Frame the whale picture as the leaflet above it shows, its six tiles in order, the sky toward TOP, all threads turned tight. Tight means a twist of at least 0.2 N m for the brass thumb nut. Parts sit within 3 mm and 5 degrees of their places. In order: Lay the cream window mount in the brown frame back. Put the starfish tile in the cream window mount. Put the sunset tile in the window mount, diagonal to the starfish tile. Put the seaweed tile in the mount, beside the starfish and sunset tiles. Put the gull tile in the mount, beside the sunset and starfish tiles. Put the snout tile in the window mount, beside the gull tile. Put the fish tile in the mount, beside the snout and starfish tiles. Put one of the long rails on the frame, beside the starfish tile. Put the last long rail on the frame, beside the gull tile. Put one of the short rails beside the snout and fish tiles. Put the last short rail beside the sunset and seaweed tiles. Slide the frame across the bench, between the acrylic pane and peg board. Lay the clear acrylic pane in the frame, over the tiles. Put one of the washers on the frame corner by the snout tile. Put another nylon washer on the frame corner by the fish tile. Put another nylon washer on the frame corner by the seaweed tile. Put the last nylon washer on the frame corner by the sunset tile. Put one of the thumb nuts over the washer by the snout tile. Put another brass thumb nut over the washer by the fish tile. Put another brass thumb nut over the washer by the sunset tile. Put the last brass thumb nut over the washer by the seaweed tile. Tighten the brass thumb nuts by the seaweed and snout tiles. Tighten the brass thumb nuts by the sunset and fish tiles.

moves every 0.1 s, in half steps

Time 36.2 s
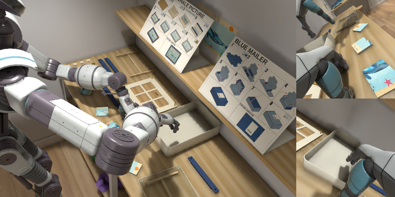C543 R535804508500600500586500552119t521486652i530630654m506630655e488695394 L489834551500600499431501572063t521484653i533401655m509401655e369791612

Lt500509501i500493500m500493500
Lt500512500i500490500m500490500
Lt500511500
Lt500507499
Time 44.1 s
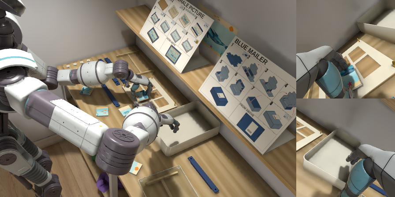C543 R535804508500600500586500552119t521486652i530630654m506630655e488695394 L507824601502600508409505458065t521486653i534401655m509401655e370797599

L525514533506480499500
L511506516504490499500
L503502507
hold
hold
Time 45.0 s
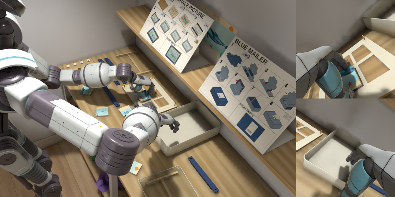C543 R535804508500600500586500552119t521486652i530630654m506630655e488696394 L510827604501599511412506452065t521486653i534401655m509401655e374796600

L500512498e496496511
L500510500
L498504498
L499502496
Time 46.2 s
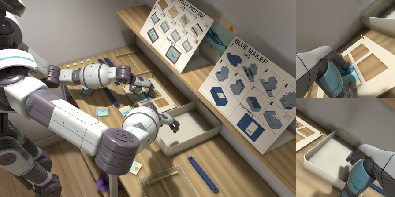C543 R535804508500600500586500552119t521486652i530630654m506630655e488696394 L509829603502599511412507452065t521486653i533400655m509401655e373796600

Lt501489499i500505499m500506499
Lt500496500i500502500m500502500
L500502500t500501500i500499500m500499500
hold
Lt500501500i500499500m500499500
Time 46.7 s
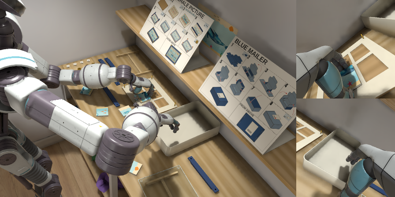C543 R535804508500600500586500552119t521486652i530630654m506630655e488696394 L509829602502599511412507452067t521487653i533399655m509399655e373796600

Lt500501500i500499500m500499500
Lt500504500i500497500m500497500
Lt500506500i500495500m500494500
hold
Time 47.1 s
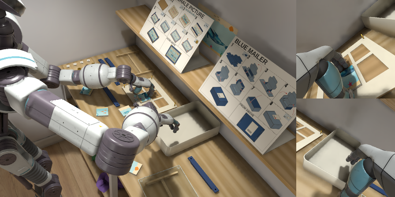C543 R535804508500600500586500552119t521486652i530630654m506630655e488696394 L509829602502599511412507452074t521490653i533395655m509395655e373796600

Lt500505500m500497500
hold
L498502500
Lt501503500
L498502500
L498502500
L496502497
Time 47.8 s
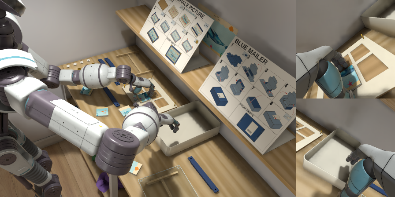C543 R535804508500600500586500552119t521486652i530630654m506630655e488696394 L509829602502599511412507452078t521492653i533394655m509393655e373796600

L494502497t500501500
L496498497
L498492500
L498472500t500499500
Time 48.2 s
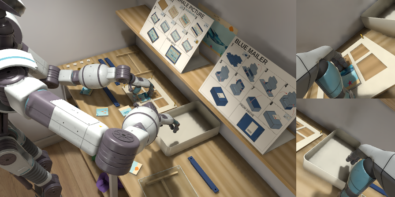C543 R535804508500600500586500552119t521486652i530630654m506630655e488696394 L508828602502599511412507452079t521493653i533394655m509393655e372796600

L500454500t500498500
L500450500
L500460500t500498500
L500476500
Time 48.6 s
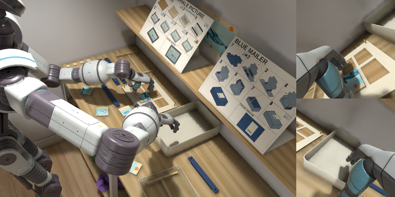C543 R535804508500600500586500552119t521486652i530630654m506630655e488696394 L508819602502599511412507452077t522491653i533394655m509393655e374795601

hold
hold
hold
L499514504493498503500t500502500i500498500m500499500
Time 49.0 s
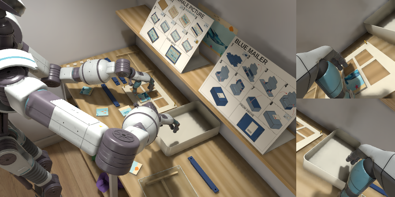C543 R535804508500600500586500552119t521486652i530630654m506630655e488696394 L508818602502599511412507452077t522491653i533394655m509393655e374795602

L499528506487498504500t500503500i500497500m500498500
L501538506485498504500
L501540506486498502500e496502499
L499536504489498502500e494500501
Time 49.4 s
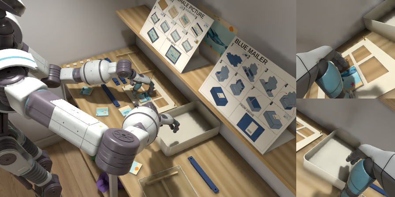C543 R535804508500600500586500552119t521486652i530630654m506630655e488696394 L508826603499600500413499450082t521493653i533391655m509391655e374795601

L498530502
L500520498
L500516498
L500508500
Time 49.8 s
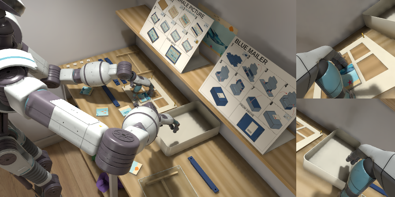C543 R535804508500600500586500552119t521486652i530630654m506630655e488695394 L508830603499600499413499450082t521493653i533391655m509392655e373796600

L498506500m500499500
L496504497
L494504497
L494504497m500499500
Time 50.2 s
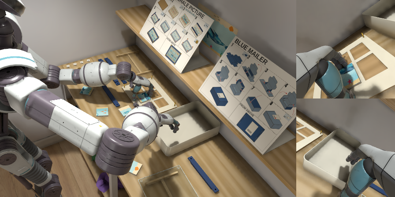C543 R535804508500600500586500552119t521486652i530630654m506630655e488695394 L508830602499600500413499450083t522493653i533391655m509390655e373796600

L494504497
L494504497m499501500
L496502497m499502500
L498496500m499503500
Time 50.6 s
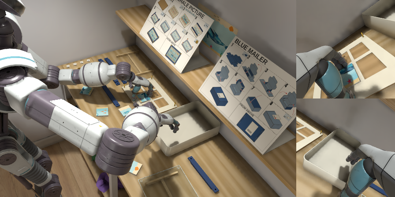C543 R535804508500600500586500552119t521486652i530630654m506630655e488695394 L507830602499600500413499450084t522494653i533390655m509388654e372796600

L500486502i500501500m500504500
L506472503
L509462506m500501500
L509464506m500499500
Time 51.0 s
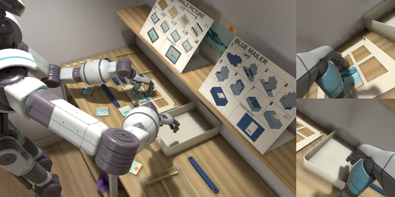C543 R535804508500600500586500552119t521486652i530630654m506630655e488695394 L508824603499600499413499450082t522494653i533391655m509392654e374795601

L507472505
L506486503
hold
L500500500
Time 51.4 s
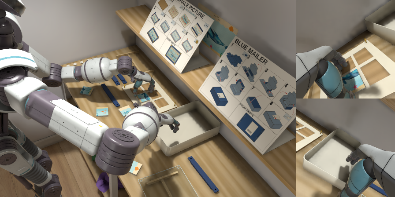C543 R535804508500600500586500552119t521486652i530630654m506630655e488695394 L509821603499600499413499450082t522494653i533391655m509391654e376794601

hold
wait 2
Ri502500500m501500500
Ri503500500m502500500
Ri503500500m503500500
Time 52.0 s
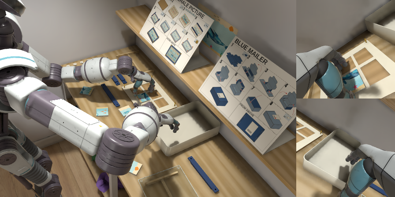C543 R535804508500600500586500552119t521486652i532629654m507630655e488695394 L509821603499600499413499450082t522494653i533391655m509391654e376794602

hold
hold
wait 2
R490500490500510500500t500501500i501496501m500498500 L489490504
R475500477500520500500t500505501i501492501m500495500 L474478512
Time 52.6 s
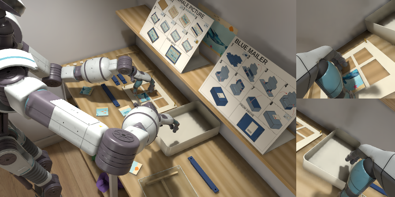C543 R534804508500600500587500549119t521487652i533629654m509630654e488696394 L508820604499600499413499450082t522494653i533391655m509391654e375794602

R455502458498536500500t500508501i500489501m500492500 L451462524
R437506442498548500500t500510501i500489500m500490500e480512474 L431452535
R426510434498558498500t500510501i500490500m500489500e482514475 L416448542500498500500
R423518432498560498500t500511500i500496500m500489500e487518483 L406452549
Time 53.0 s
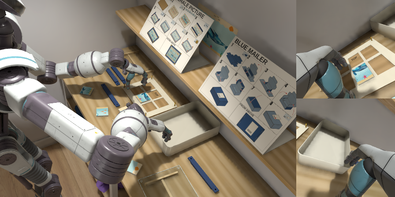C543 R522805497501600500598499519099t522497653i534614655m509619654e483698388 L495811610500600500414500450082t522494653i533391655m509391654e365794608

R423536430498560500500t500504500i500496500m500495500e495524495 L400464552
R428546433498558500500t500504500i500496500m500495500 L400472552500498500500e409490545
R432562437496554501500t499500500i500501500m501500500 L402486548
R440564447496548499500t500509500i500499500m500496500 L411492545
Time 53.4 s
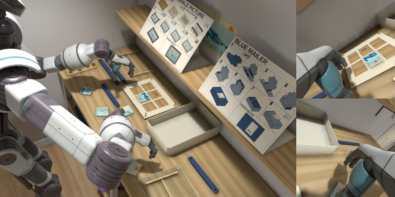C543 R509813484501600500598499481088t522503653i534610655m509612654e482704387 L477805620500600500414500449082t522494653i533391655m509391654e345793617

R454554460498538500500t500501500m500499500 L431500535500498502500
R470536473498526500500t500502500i500497500m500497500 L455502523
R486520485t500510500i500494500m500493500 L480502511
R497508495498504502500t500500499i500500499m500499500
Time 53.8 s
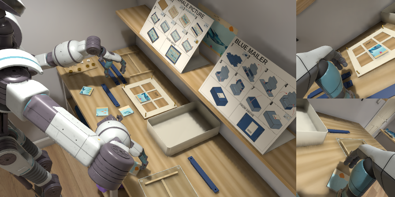C543 R500822476502600500591498458083t521506654i534610655m509610654e483710390 L464804626500600500415500448082t522494653i533391655m509391654e334792620

R500502500t500505500i500498500m500497500
Rt500495500i500502500m500503500
hold
Rt500496500
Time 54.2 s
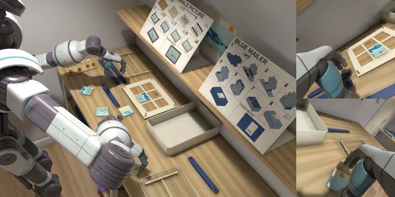C543 R500823476501600499590498457080t521508653i534608655m509609655e484710390 L464805626500600500415499448082t522494653i533391655m509391654e335792620

R500506498i500501500
R500518498500498500500
R500530498e508508514 L500500500
R502536500
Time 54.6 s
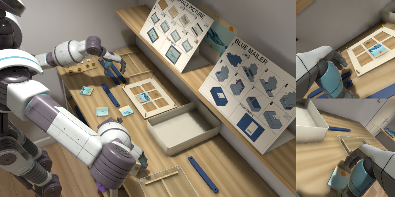C543 R500827476502600499591498458082t521507653i534609655m509609654e484711391 L464805626500600500415499448082t522494653i533391655m509391654e335792620

R504534501
R500528498
R500522498
R498516500
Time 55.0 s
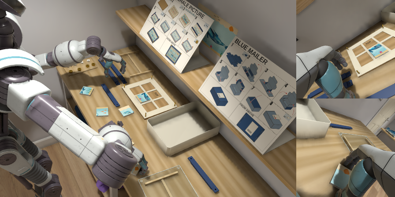C543 R500832476501600499591498458082t521507653i534609655m509609654e486713394 L464805626500600500415500448082t522494653i533391655m509391654e335792620

R500510502
hold
hold
Rt501499500
hold
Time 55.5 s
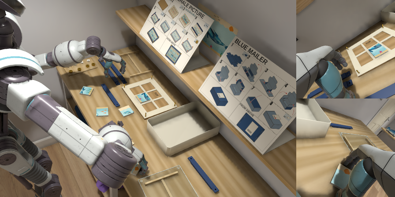C543 R500833476501600499591499458082t520507653i534609655m509609654e486713394 L463805626500600500415499448082t522494653i533391655m509391654e335792620

R498508500t502499500
R498506500
R498504500
R500502500
R500500500t501503500i500497500m500496500
Rt500505500i500493500m500493500
Ri500490500m500490500
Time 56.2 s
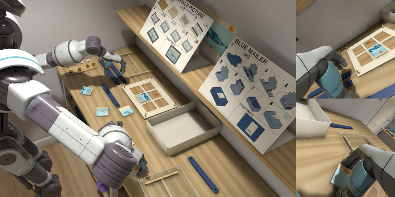C543 R500832476501600499591499458075t521509653i534605655m509605654e485714393 L464805626500600500415499448082t522494653i533391655m509391654e335792620

Rt500505500i500495500m500495500
Rt500505500i500496500m500496500
Rt500505500m500498500
Rt500501500i500499500m500499500
Rt501513500i499494500m500494499
Rt502526497i499488498m500488497
Rt502535494i499483497m499484496
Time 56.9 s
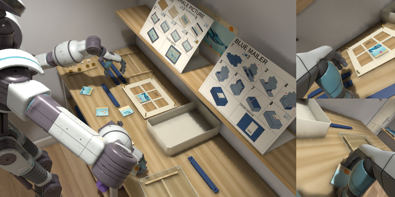C543 R500832476501600499591498458065t521514653i533599655m509599654e486714393 L464805626500600500415500448082t522494653i533391655m509391654e335792620

R500502500t502532495i499485498m499486497
Rt502529495
Rt501524497i499488499m500488498
Rt501520498i499489499m500490498
Rt501516499i500491499m500491499
R500498500t500512499i500493499m500493499
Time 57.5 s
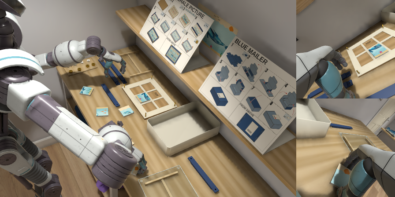C543 R500832476501600499591498458065t521514653i533599655m509599654e486714394 L464805626500600500415499448082t522494653i533391655m509391654e335792620

R500494500t500511499m500494499
R500484502
R500472502t501513499i499494500
R500468500t501514499i499493500m500493499e496482489
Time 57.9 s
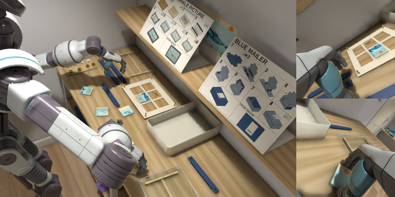C543 R500829476501600499591498458066t521513653i534599654m509599654e485713392 L464805626500600500415499448082t522494653i533391655m509391654e335792620

R500472498t501515499e497482491
R500482500
hold
Rm499493499
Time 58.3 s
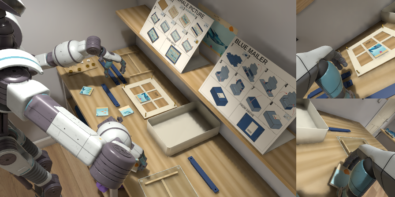C543 R500825476502600499591498458065t521513653i534599655m509599654e484710391 L464805626500600500415499448082t522494653i533391655m509391654e335792620

hold
hold
R504494513
R509486530
R517474552
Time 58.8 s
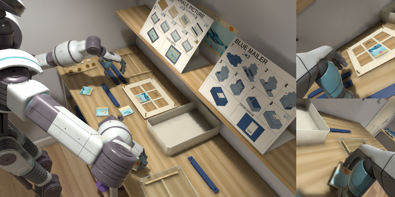C543 R501824479502600499591498458065t521513653i533599655m509599654e486710393 L464805626500600500415500448082t522494653i533391655m509391654e335792620

R525460569
R529446588e541488566
R531440601e547484579
R535444612500498500500e547486591
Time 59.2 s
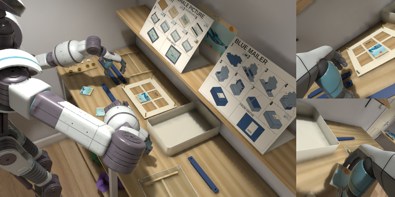C543 R506815493502600499591498458065t521513653i533599655m509599654e494708406 L464805626500600500415500448082t522494653i533391655m509391654e335792620

R537456614500494500500e543492593
R538468618500488498500e537494594
R538482620500480498500e533496593
R539488625503472496500e527494588
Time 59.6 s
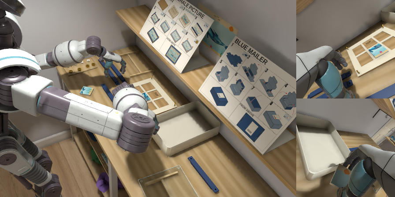C543 R515806522502600499594497466065t521513653i533599655m509599654e502707426 L464805626500600500415500448082t522494653i533391655m509391654e335792620

R537496624505464497500e521496579
R539496625505458497500e516494570
R542496623507456497500t501514499e513494565
R542498623507456495500e509496563
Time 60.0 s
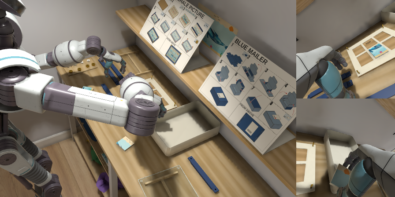C543 R522805545503600501599497490065t521513653i533599655m509599654e506706443 L464805626500600500415499448082t522494653i533391655m509391654e335792620

R540500623507456495500e507498564
R540506623507456497500e503502563
R539522616507456497500e501510565
R538538610509460497500e499520565
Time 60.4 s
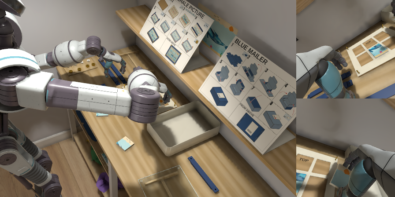C543 R532807575504600505597495525065t521513653i533599655m509599654e508706458 L464805626500600500415499448082t522494653i533391655m509391654e335792620

R535554600508464499500e495532564
R527564578506470499500e492542557
R523562557505478497500e490540545
R512554535504486499500e491536531
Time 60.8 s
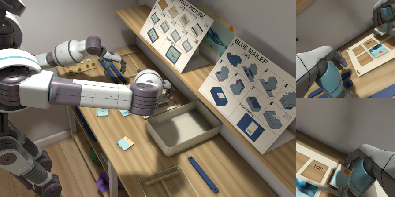C543 R537817592503600509590494544065t521513653i533599655m509599654e506712472 L464805626500600500415499448082t522494653i533391655m509391654e335792620

R505540517504492499500e493528515
R505520505
hold
hold
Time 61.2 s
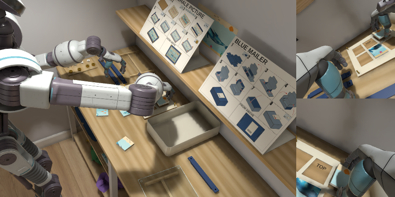C543 R539824595503599511587493548065t521513653i533599655m509599654e505716474 L464805626500600500415499448082t522494653i533391655m509391654e335792620

hold
R500506498
R500512498
R500514500
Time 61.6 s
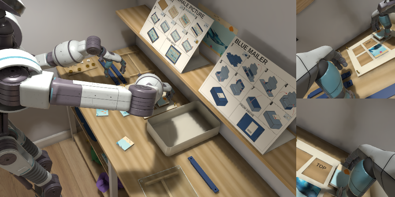C543 R539825595503599511587492548065t521513653i533599655m509599654e505717474 L464805626500600500415499448082t522494653i533391655m509391654e335792620

R500514500
R500512500
R500510498
hold
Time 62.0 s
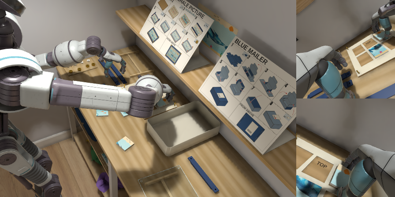C543 R539827595503599511587492548065t521513653i533599655m509599654e505719475 L464805626500600500415499448082t522494653i533391655m509391654e335792620

R499500496
R497500493
R499500494
hold
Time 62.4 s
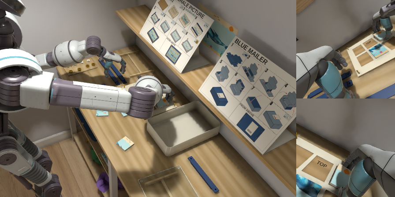C543 R538827594503599511587492548065t521513653i533599655m509599655e505719474 L464805626500600500415499448082t522494653i533391655m509391654e335792620

R500500498
hold
Rt499513499m500494499
Rt499510499i500495499m500495499
Rt500503500i500498500m500498500
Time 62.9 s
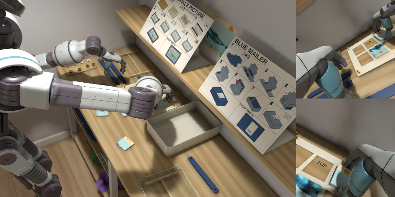C543 R538827594503599511587492548066t521513653i533599655m509599655e505719474 L464805626500600500415499448082t522494653i533391655m509391654e335792620

Rt501500500i500501500m500501500
Rt500499500
R498500500i500501500m500501500
Rt500499500i500501500m500501500
Rt500497500i500503500m500503500
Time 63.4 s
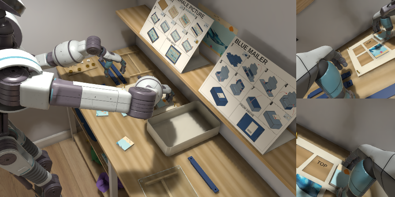C543 R538827594503599511587492548069t521511653i534601655m509601655e505719473 L464805626500600500415499448082t522494653i533391655m509391654e335792620

Rt500496500i500507500m500507500
Rt500498500i500505500m500506500
Rt500501500m500503500
Rt500501500
Rt500501500
hold
R498500498
